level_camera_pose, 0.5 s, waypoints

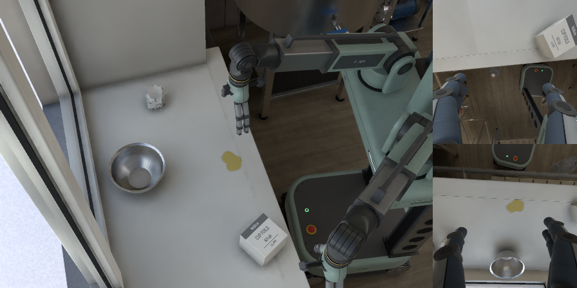R 59 1335 932, -7 100 -4, 37 -1 -93, 126, tips 0 -75 146, 12 74 147, -12 74 147. L 277 1298 402, 0 100 0, -13 0 99, 126, tips 0 75 145, 12 -74 147, -12 -74 147. Camera 2535, 0 85 52, 100 0 0
R515834483493600496537499407126t500500500i500500500m500500500 L569824351500600500487500599126t500500500i500500500m500500500

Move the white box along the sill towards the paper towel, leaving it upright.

R529843435488599490557499418126
